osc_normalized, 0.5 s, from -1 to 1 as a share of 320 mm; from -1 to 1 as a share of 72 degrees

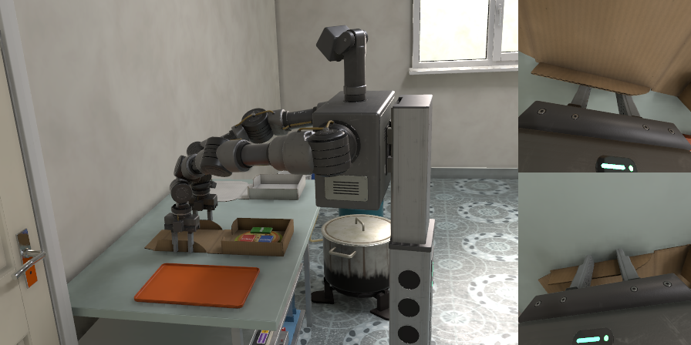R 663 -164 17, 5 -5 -100, -99 -12 -5, 42. L 638 50 18, 4 7 -100, -99 -11 -5, 42. Base. Camera -242 1574 804, 34 -89 -29, -94 -34 -7

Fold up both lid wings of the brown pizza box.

[0.009, -0.079, 0.003, 0.410, 0.093, 0.007, 0.24, -0.013, 0.067, -0.003, -0.423, -0.021, -0.001, 0.23, 0.000, 0.000, 0.000]
